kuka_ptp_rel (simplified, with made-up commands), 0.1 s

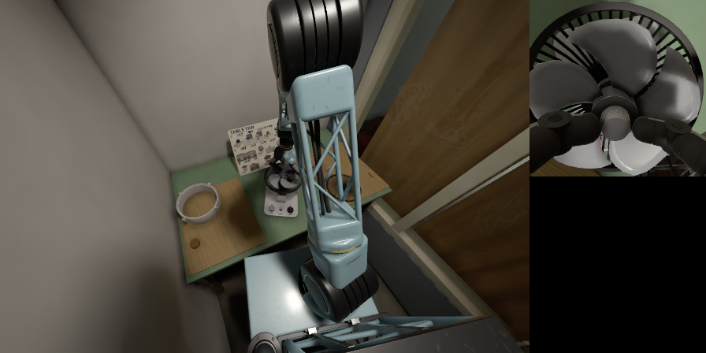R joints -19 28 -23 122 15 34 103, 596 -12 979, -2 -4 -100, -46 -88 4, 26, tips 0 -27 157, 30 112 167, 0 23 160, -30 111 167. Torso joints 555. Base. Camera 15 191 1700, 61 -10 -78, -16 -99 0

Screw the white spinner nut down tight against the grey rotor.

PTP_REL {A1 2.67, A2 -0.33, A3 3.06, A4 -0.01, A5 -1.94, A6 -0.37, A7 -9.15}
GRIP(25.1)
SET_ring({ring_x 0.0, ring_y 1.8, ring_z -1.4})
